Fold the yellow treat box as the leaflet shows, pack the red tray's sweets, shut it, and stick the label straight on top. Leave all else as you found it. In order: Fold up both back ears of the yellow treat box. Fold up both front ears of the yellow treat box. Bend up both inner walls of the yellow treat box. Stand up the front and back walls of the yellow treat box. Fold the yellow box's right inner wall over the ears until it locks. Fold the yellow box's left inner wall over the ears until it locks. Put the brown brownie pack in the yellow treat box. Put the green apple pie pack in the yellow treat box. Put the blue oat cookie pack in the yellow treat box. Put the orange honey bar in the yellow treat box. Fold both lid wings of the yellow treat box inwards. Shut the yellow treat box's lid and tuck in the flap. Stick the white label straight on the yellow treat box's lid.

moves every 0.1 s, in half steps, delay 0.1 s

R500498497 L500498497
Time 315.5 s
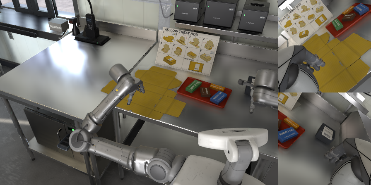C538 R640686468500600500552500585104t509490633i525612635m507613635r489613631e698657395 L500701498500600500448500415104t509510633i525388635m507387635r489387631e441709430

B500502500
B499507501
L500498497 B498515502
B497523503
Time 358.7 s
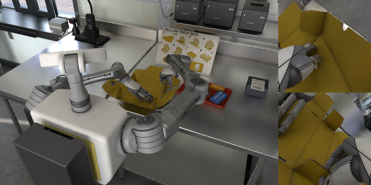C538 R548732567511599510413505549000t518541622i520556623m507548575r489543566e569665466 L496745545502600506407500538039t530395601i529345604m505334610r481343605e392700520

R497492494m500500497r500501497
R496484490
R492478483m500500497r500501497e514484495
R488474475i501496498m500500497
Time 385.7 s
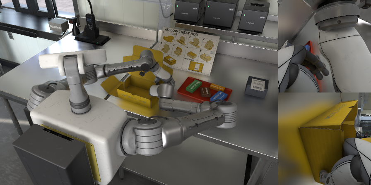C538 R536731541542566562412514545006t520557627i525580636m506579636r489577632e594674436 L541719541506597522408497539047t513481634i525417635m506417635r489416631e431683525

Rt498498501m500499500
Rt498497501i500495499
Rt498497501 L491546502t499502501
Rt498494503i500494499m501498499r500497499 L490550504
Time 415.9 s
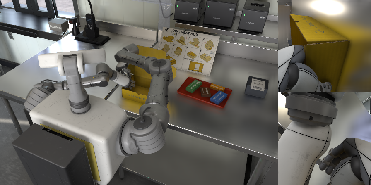C538 R482721573529595510414521547039t514523634i525577636m506578635r489578631e531651483 L485732569526566570413485546004t519451632i525429635m507431635r489434631e372702513

R506544495t502509500 Lt495481491
Lt495481491
Rt502510499 Lt495484492i498514495m499507497
Lt494489495i499511496m499505498r500505498
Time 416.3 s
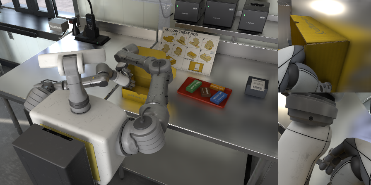C538 R482721573529595510414521547039t514523634i525577636m506578635r489578631e531651483 L485732569526566570413486546004t518451632i525429635m507431635r489434631e372702513

Lt495492497i499509498m500504499r500504498
R506542495 Lt495494498i499506498m500503499r500503499
Lt496494498i499505498m500502499r500502499
Lt496494498i499504498
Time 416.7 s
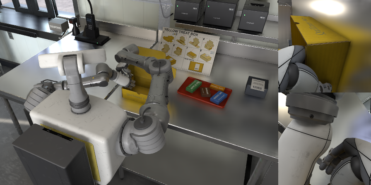C538 R482721573529595510414521547038t514524633i525577636m506578635r489578631e531652483 L485732569526566570413486546006t518453633i526430635m507432635r489435631e372702513

Rt501509501 Lt496495498i499504499m500501499
Lt497496498i499504499
Lt497496499r500502499
Lt497496499i500503500r500501500
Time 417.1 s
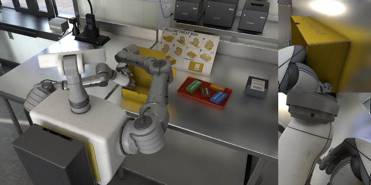C538 R482721573528595510414521547037t514524635i525577636m506578635r489578631e531652483 L485732568526566570412486546007t518453633i525429635m507431635r489434631e372702513

L503496500t497497499
Lt497497499m500501500
Lt497499499i499502499
Lt498498499
Rt502509499 Lt498498499
R504520496502500511500t501506499i500503500m500502500r500502500e524510494 Lt499499500i500501500
R506480495506502519500t500502500i500506500m500506500r500506500 Li501500500m500499500r500499500
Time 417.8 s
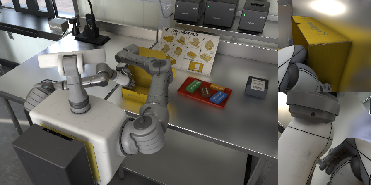C538 R482721573528595510414521547037t514524635i525577636m506578635r489578631e531652483 L485731568527566570412486546007t518454633i525429635m507431635r489434631e372702513

R512440492510504526500t499496500i500509500m500509500r500509500 Lt500501500i501499500
R522408485511504527500t498490500i500510500m500511500r500510500 Lr500498500
R538408468507506523500t498486500i500508500r500508500e585462471 Lt500501500i500498500m500498500
R558434450502510517500e591468463 Lt500501500r500498500
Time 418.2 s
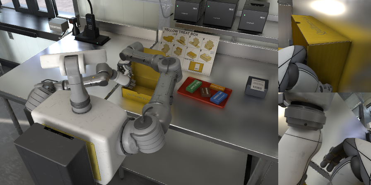C538 R484712573516598515413507549048t514522634i525586636m506587635r489587631e543647480 L485732569527566570413486546009t518455633i526428635m507430635r489433631e372702514

R572464440498512513500t499494500e596476454 Lt499504500i500495500m500495500r500495500
R584488435492512510500e592488449 Lt498513500i500492500m500492500r500492500
R587496435491512508500e585494447 L500492494496498501500t497519500i499490500m500490500r500490500
R588500433490512507500e579496444 L499470484484492503500i499494500m500493500
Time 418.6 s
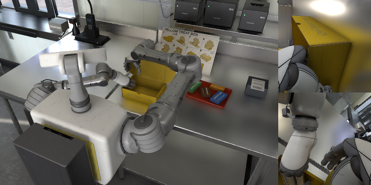C538 R496703562508599514417499555063t512511634i525591636m506591635r489592631e562640470 L485731569527566570412486546019t517459634i526423635m507425635r489428631e371702513

R587502432491512505500e575494440 L498452477473488506500t498510500i499498500m500498500r500497500
R587500432491512505500 L498444474469486507500i500501500m500501500
R585500433491512505500 L498448474469486507500i500503500m500502500
R585500433490512507500 L498452477467488508500m500503500
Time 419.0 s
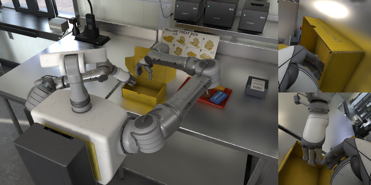C538 R514703549505600508421499562063t512511634i525591636m506591635r489592631e579638458 L484724565520577560410490542041t514475634i525418635m507419635r489421631e373696517

R585500433490512507500e557498432 L498454480467490508500i500503500
R585500433491512505500e553496430 L497454484467492506500i500503500
R571500444493510504500e541498441 L491452487466492504500
R538500468e520502471 L482446492467490503500
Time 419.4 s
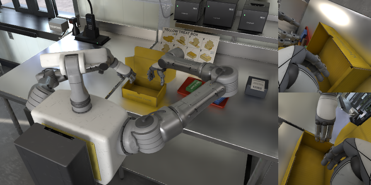C538 R531703536501600502427500568063t512511634i525591636m506591635r489592631e591637443 L484716560512590543407494537038t514476634i525421635m507422635r489422631e376688522

Re501504499 L479454495473490500500
L484474501
L494492500494498500500
hold
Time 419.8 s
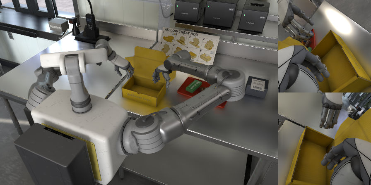C538 R536703532500600500429500570063t512511634i525591636m506591635r489592631e594637438 L480708559509596526405500532037t514476634i525423635m507422635r489422631e375682524

L502498496
hold
hold
L497500497
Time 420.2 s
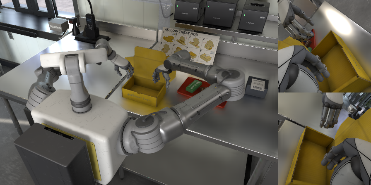C538 R536703532500600500429500570063t512511634i525591636m506591635r489592631e594637439 L480707559509596526405500532037t514476634i525423635m507422635r489422631e376682524

hold
L499500496
hold
hold
R544500492501504499500t500498500i500502500m500502500r500502500
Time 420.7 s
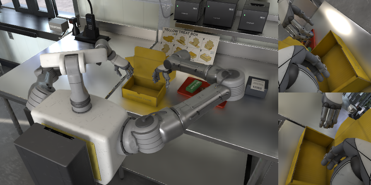C538 R536703532500600500429500570063t512511634i525591636m506591635r489592631e594637439 L480708559509596526405500532037t514476634i525423635m507422635r489422631e375682523

R588504487504508496500t499495500i500505500m500505500r500505500 L507498496
R614506486506510495500e528508453 L545498484500500506500
R614508488506510495500e522506459 L588498472500502508500
R615510493504510496500e517506465 L611498467498502510500
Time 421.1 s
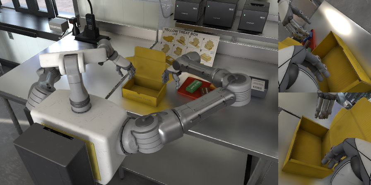C538 R552704531503600503432500574072t511507634i525595636m506595635r489596631e598638432 L485708557507596526405498532037t514476634i525423635m507422635r489422631e378682524

R612514495503510494500 L612500466498502510500
R609514498505510493500 L611498464499500511500
R599516499505510493500 L609498463499502511500
R564508499 L608498464498502510500
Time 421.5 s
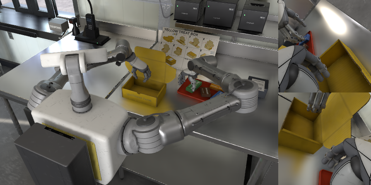C538 R576708530507600505438500578073t511506634i525595636m506596635r489596631e602640424 L508708550499597524406491533037t514476634i525423635m507422635r489422631e401681529

L609500466498502510500
R500498500 L606504465500500508500
L604510465498502507500
L594534466498502504500
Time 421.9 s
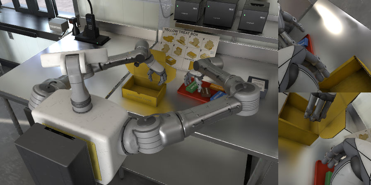C538 R582709530508600506439500579073t511506634i525595636m506596635r489596631e603641423 L530709543492597523407484534037t514476634i525423635m507422635r489422631e426677529

L578552470500500503500
L543542479
L515516492
R493496498
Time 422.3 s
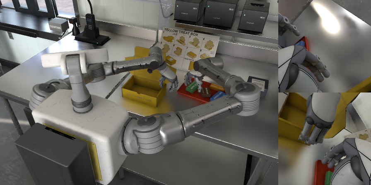C538 R582709530508600506439500579073t511506634i525595636m506596635r489596631e603641423 L544717538489597522408482534037t514476634i525423635m507422635r489422631e442677523

hold
hold
hold
hold
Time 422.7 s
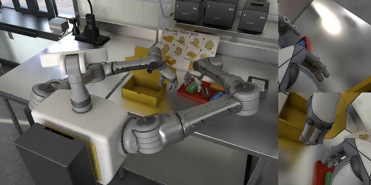C538 R582708530508600506439500579073t511506634i525595636m506596635r489596631e603641423 L544717539490597522408483534037t514476634i525423635m507422635r489422631e442678523

R496498501 L494498500
hold
hold
hold
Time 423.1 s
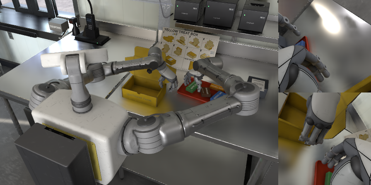C538 R581708531508600506439500579073t511506634i525595636m506596635r489596631e602641423 L544717539490597522408483534037t514476634i525423635m507422635r489422631e442678523

R497498497
L499504499
L499512499
L497520497
L496522498
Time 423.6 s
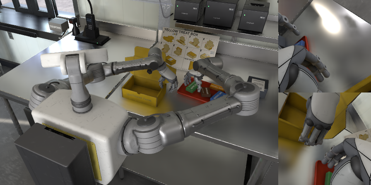C538 R581708531508600506439500579073t511506634i525595636m506596635r489596631e603641423 L544718539490597522408483534037t514476634i525423635m507422635r489422631e442679523

L496522498
L497524500
L497532500t500499501
L496540501
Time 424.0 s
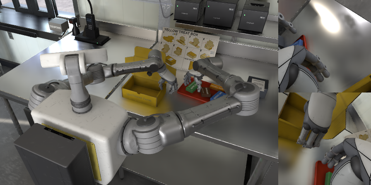C538 R581708530508599506439500579073t511506634i525595636m506596635r489596631e603641423 L544721538490597523408482534039t514478633i525423635m507422635r489422631e442680522

L494542503t500497501
Lt501495501
L493538504
Lt501494501
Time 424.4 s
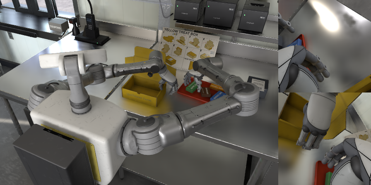C538 R581708530508599506439500579073t511506634i525595636m506596635r489596631e602642424 L544721538489596524408480534041t514480634i525423635m507422635r489422631e443680522

Lt501493501
Lt501492501
L493540504t501491501
L493520504
L493482504t502490501
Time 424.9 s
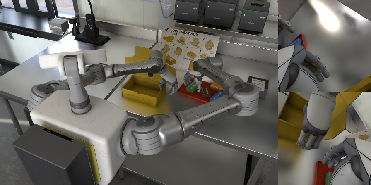C538 R581708530508599506439500579073t511506634i525595636m506596635r489596631e602642424 L544721538488596525408480534040t514479634i525423635m507422635r489422631e444680522

L475452512
L444432521496500493500
L414436527496498493500t500503499
L394456532495498494500t499506499
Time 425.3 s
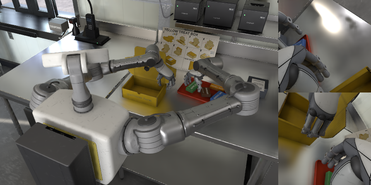C538 R582709531508600506439500579073t511506634i525595636m506596635r489596631e602642423 L538713542490597522408483534031t515470635i525423635m507422635r489422631e438677525

L391476537495496494500
L390488540493496495500
L390494540493496495500e402502511
L389494539493496495500
